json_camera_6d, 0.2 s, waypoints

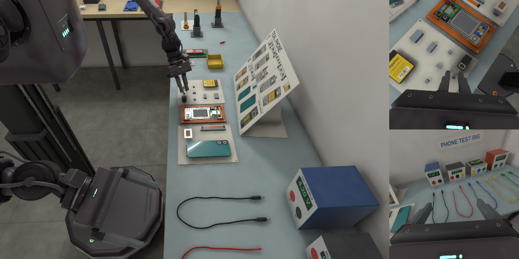R -102 172 468, 88 39 26, -15 77 -62, 110. L -50 -193 1078, 26 88 39, -82 42 -40, 19. Base. Camera 681, 0 -69 -73
{"right": {"position": [-0.102, 0.172, 0.468], "rotation": [0.446, -0.512, -0.735, -0.150, 0.767, -0.624], "gripper": 0.110}, "left": {"position": [-0.050, -0.193, 1.078], "rotation": [0.513, 0.215, -0.831, -0.818, 0.417, -0.397], "gripper": 0.019}, "base": [0.000, 0.000, 0.000]}

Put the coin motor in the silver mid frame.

{"right": {"position": [-0.102, 0.172, 0.468], "rotation": [0.445, -0.512, -0.735, -0.150, 0.767, -0.624], "gripper": 0.110}, "left": {"position": [-0.050, -0.191, 1.081], "rotation": [0.513, 0.215, -0.831, -0.818, 0.417, -0.397], "gripper": 0.019}, "base": [0.000, 0.000, 0.000]}
